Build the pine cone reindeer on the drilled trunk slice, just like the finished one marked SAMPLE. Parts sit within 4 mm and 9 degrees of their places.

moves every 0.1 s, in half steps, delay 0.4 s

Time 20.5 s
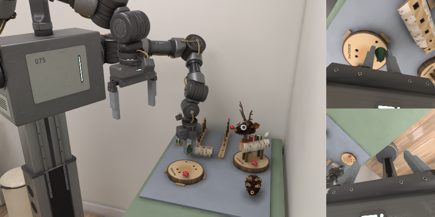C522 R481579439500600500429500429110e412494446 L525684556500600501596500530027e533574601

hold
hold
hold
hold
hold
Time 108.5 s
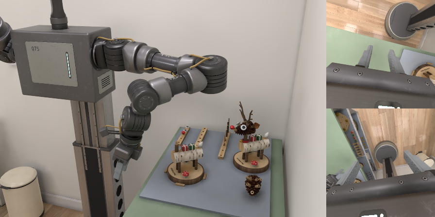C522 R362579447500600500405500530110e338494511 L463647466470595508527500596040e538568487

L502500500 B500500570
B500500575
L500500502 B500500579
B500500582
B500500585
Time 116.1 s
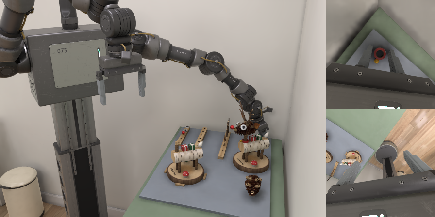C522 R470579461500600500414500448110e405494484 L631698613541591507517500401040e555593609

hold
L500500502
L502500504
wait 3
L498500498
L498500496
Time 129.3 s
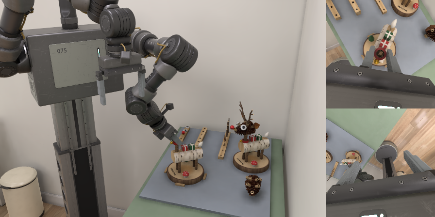C522 R470579461500600500414500448110e405494484 L513657539553578533552501415030e513557509

L498510498
L500510500
L500510500
L500512500
L500512500
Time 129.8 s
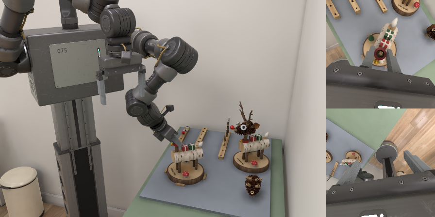C522 R470579461500600500414500448110e405494484 L513660539553578533553501415030e513559509

L500512500
L500510500
L498510500
L498510500
L500512500
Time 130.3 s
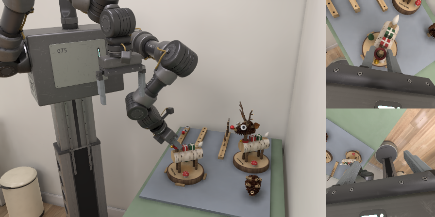C522 R470579461500600500414500448110e405494484 L513663539553578533552501415030e513562509

L500512500
L500510500
L500508500
hold
hold
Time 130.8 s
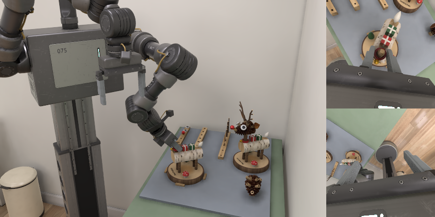C522 R470579461500600500414500448110e405494484 L513666538553578533553501415030e512565509

L500500500
hold
hold
hold
hold
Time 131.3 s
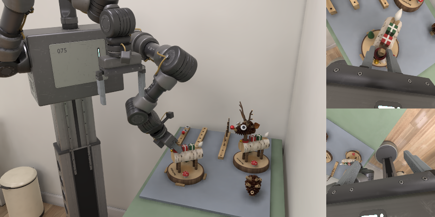C522 R470579461500600500414500448110e405494484 L513667538553578533552501415030e512566509

hold
L500500500500500500540
L500500500500500500540
L500500500500500500540
L500500500500500500540
L500500502500500500528
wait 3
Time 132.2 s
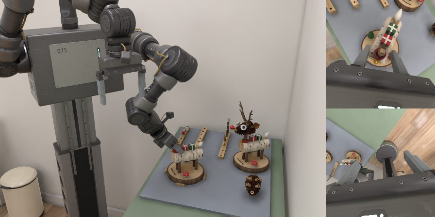C522 R470579461500600500414500448110e405494484 L513667538553578533552501415066e512566509

L500492500
L500476500
L502454498498500502500
L507432495494496503500
L523424488485490507500
L552432475477486512500
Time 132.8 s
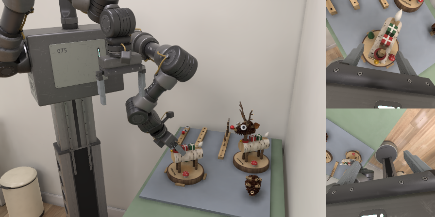C522 R470579461500600500414500448110e405494484 L513665539553578533552501415080e513564509

L580454461471482515500
L597480452466478519500
L599504451468476519500e616488639
L601514449468476519500e606524642
L601520447470476521500e590544639
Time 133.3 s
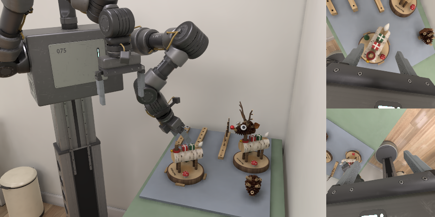C522 R470579461500600500414500448110e405494484 L522649533544586525560492420080e529543524

L601524447470476521500e571564625
L599526449472476522500e553570607
L599530453472474524500e535566581
L599534451474474526500e519548552
L597536448474474526500
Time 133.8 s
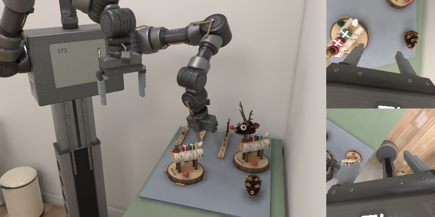C522 R470579461500600500414500448110e405494484 L548652520524597508577486438080e553548557

L593540448476476524500
L589544450478478524500
L574552456482482520500
L551558468489488513500
L526556480
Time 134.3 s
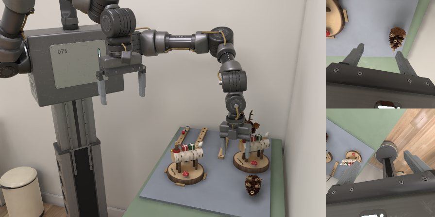C522 R470579461500600500414500448110e405494484 L573660509503599489591493460080e558561568

L507544491498498502500
L498528498
hold
hold
hold
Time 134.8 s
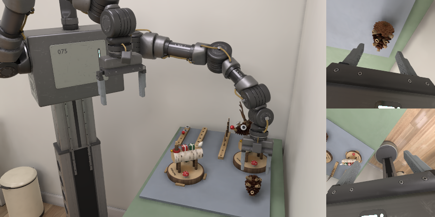C522 R471579461500600500414500448110e405494484 L585673502493598481595500469080e555574559

hold
L500518498
L500536498
L498552500
L498556498
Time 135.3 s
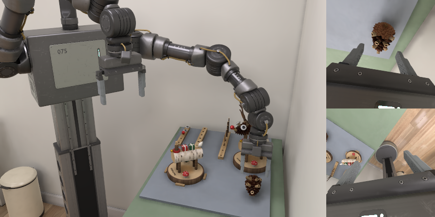C522 R470579461500600500414500448110e405494484 L585674502494598480595500469080e555575559

L500554500
L500544498
L500530500
L498520500
hold
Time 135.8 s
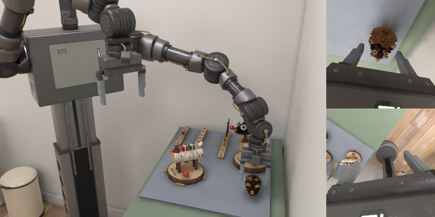C522 R470579461500600500414500448110e405494484 L585686502493598480595500469080e551585554

hold
hold
L500500500500500500473
hold
hold
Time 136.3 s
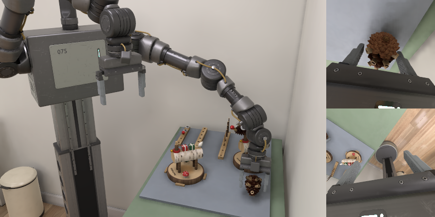C522 R470579461500600500414500448110e405494484 L585691502494598480595500469080e549589553

hold
hold
hold
L500492500
L500476500
L494456499500502500500
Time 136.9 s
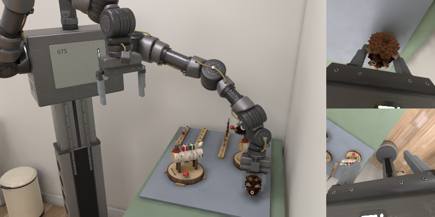C522 R470579461500600500414500448110e405494484 L585691502494598480595500469061e549589553

L482438496500504500500e524438526
L459430492502512498500
L431432490502522496500
L409442486504530496500
L401450485504534496500
L397456483504536496500
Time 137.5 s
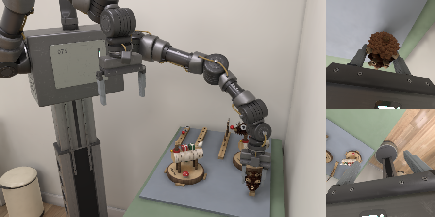C522 R470579461500600500414500448110e405494484 L583681501494598480594500467061e554577558

L395460483504536496500
L395462483504534498500
L393464482504534498500e489466467
L393462482504534498500
L393464482504536498500
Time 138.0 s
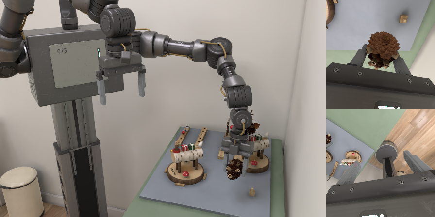C522 R470579461500600500414500448110e405494484 L560668497493599485582497443061e555566560

L395466483504534498500
L395464481504534500500
L397466483504534500500e469470445
L399468485504532500500e461470440
L409470486502526500500
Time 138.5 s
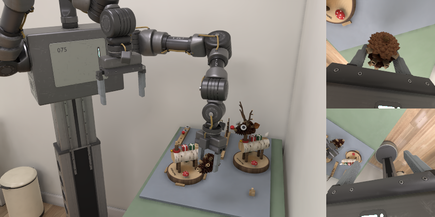C522 R470579461500600500414500448110e406493484 L533659493492599491561498421061e551559550

L423474487502516500500
L443480489500510500500
L462488495
L480494498
L492498499
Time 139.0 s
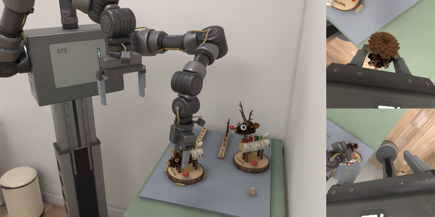C522 R470579461500600500414500448110e405494484 L509651489490599496539500408061e543553537

hold
hold
hold
B500500503
B500500514
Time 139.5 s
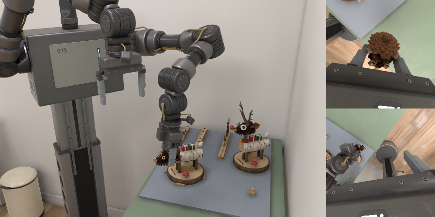C522 R470579461500600500414500448110e405494484 L502648488490599496536500407061e541552535

B500500530
R504500504 B500500546
L505500507 B500500558
B500500567
R504498504 L504498504500498500500 B500500573
B500500575
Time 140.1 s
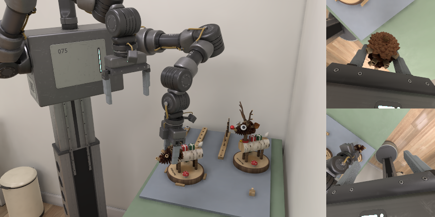C522 R478579465500600500418500442110e412494484 L507648495491599495543500410061e543552545

B500500574
B500500569
L498500500 B500500559
B500500548
R498500498 L498500498 B500500534
